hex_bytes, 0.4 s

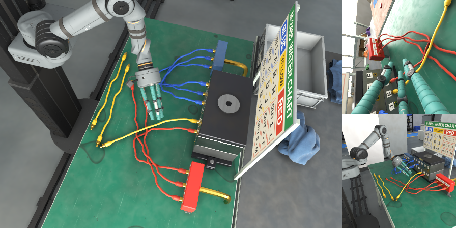R -4 952 507, 26 58 -77, -91 41 1, 33. Base. Camera 1081, 5 88 48, 100 -6 0

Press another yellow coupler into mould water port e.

85798A856573976A21BDF800800800
